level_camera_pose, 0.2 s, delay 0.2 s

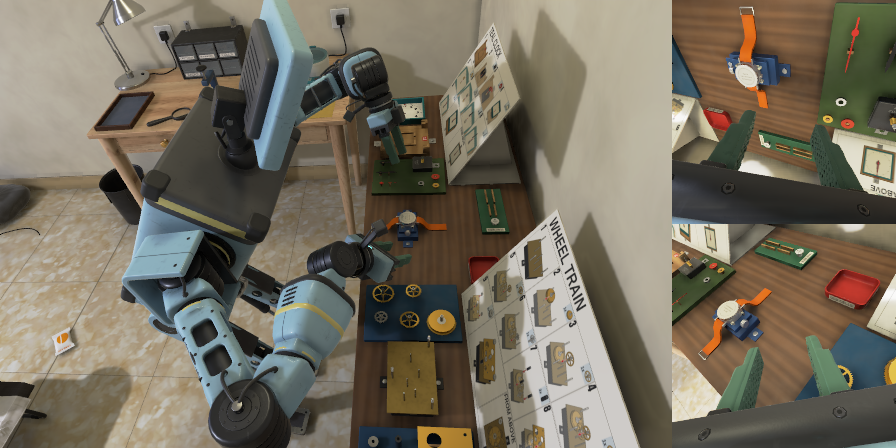R 34 776 658, 60 58 55, 67 1 -74, 44. L 66 732 946, 26 89 -38, 35 27 89, 56. Base. Camera 1747, -9 71 70, 99 13 0
R509694415560558555567501426044 L516683487526589462535527589056 B500500500

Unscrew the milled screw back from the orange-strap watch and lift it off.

R508694414560558555567501426044 L518695468510598485579501562056
